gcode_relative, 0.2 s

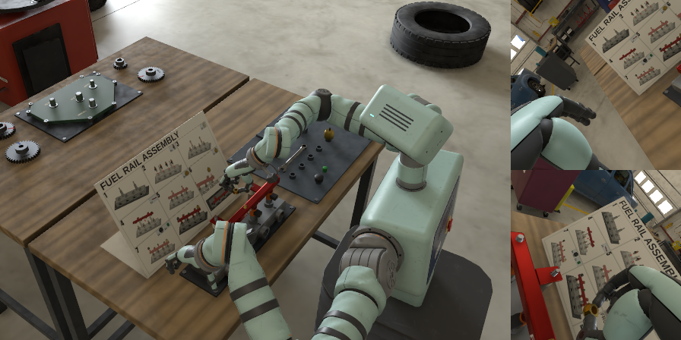R 465 81 187, 3 -1 -100, 92 39 3, 5, tips 15 26 90, 15 50 91, 5 38 54. L 359 425 273, 0 0 -100, -100 0 0, 81, tips 13 10 103, 18 -89 104, 3 -89 105. Base. Camera -67 970 1170, 35 -67 -66, -87 -49 3

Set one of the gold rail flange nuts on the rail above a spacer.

T1 G91 G1 X6.8 Y38.8 Z-1.9 A0.0 B-0.1 C1.3 S0.0
